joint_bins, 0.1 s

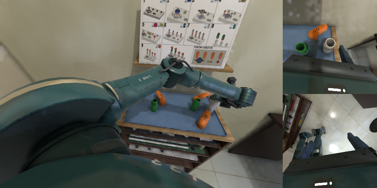R joints 89 92 -67 132 -75 106 -138, 283 -361 257, 0 0 -100, 0 -100 0, 110. L joints 89 5 -109 57 -129 69 93, 690 86 128, 65 31 -70, 43 -90 0, 62. Torso joints 415. Base. Head 49 41. Camera 84 64 531, 49 57 -66, 76 -65 0

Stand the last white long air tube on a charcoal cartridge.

128 128 128 128 128 128 128 255 124 126 127 121 127 124 127 144 128 128 128 128 128 128
